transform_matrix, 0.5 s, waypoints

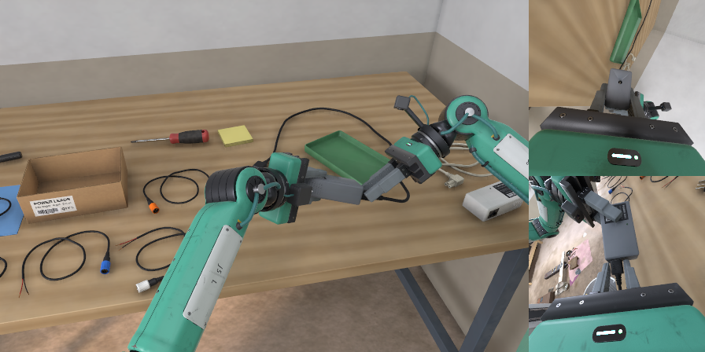R 443 -406 913, 38 74 -55, 67 -63 -39, 25. L 520 -346 923, -7 -90 -43, 11 -43 89, 35. Camera 169 187 1417, 53 -60 -60, -75 -66 -1
right matrix: 0.638 0.671 0.378 0.443 0.222 -0.630 0.744 -0.406 0.737 -0.391 -0.551 0.913; gripper: 0.025
left matrix: 0.991 0.111 -0.070 0.520 -0.015 -0.435 -0.900 -0.346 -0.131 0.894 -0.429 0.923; gripper: 0.035

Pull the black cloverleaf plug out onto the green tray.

right matrix: 0.638 0.671 0.378 0.438 0.222 -0.630 0.744 -0.411 0.738 -0.391 -0.551 0.912; gripper: 0.000
left matrix: 0.991 0.113 -0.072 0.520 -0.016 -0.432 -0.902 -0.346 -0.133 0.895 -0.426 0.924; gripper: 0.000
